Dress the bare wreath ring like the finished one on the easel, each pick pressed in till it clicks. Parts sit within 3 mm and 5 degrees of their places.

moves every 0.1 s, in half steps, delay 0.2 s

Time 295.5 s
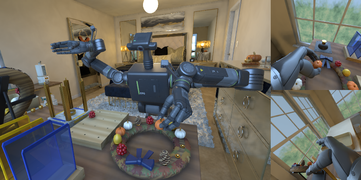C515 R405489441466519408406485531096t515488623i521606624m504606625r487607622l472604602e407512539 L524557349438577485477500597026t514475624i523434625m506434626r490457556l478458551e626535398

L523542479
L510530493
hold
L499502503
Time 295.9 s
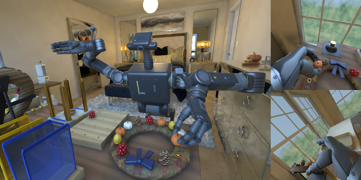C515 R405489441466518408406485531096t515488623i521606624m504606625r487607622l472604602e407511539 L532564341438577483474500597026t514476625i524435625m506435626r490457556l478458551e629538400

hold
hold
hold
hold
L499496503
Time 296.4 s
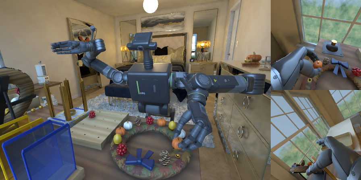C515 R405489441466519408406485531096t515488623i521606624m504606625r487607622l472604602e407511539 L532566341438577483474500597025t514476625i524436625m506435626r490457556l478458551e629539400

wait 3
L500498500t501489497i499503499m500507497
L499502498t502483495i499506498m500510496l501500501
L498508496t502479494i499508498m500512495
L498510496500502500500t502479494i499510498m499513495
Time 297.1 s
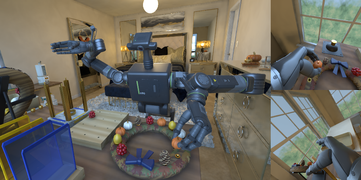C515 R405489441466519408406485531096t515488623i521606624m504606625r487607622l472604602e407511539 L532566341438577483474500597025t514475625i524436625m506435626r490457556l478458551e629539400

L499510498t501481495m499513495l500500499
L501510502
L501510502i499508497
L501510502
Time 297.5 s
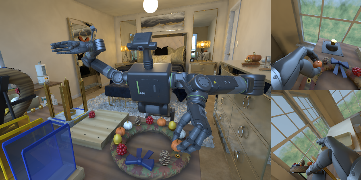C515 R405489441466519408406485531096t515488623i521606624m504606625r487607622l472604602e407511539 L531568340438577484475500597022t515473624i524437625m506437625r490457556l478458552e629540400

L501510502
L501512502
L501512502
L501512502
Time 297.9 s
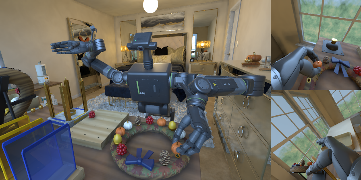C515 R405489441466519408406485531096t515488623i521606624m504606625r487607622l472604602e407511539 L531570340438577484475500597020t515473624i524438625m506437625r490457556l478458551e629541400

L501510502
L501510502
L501510502
L499512503t501480494
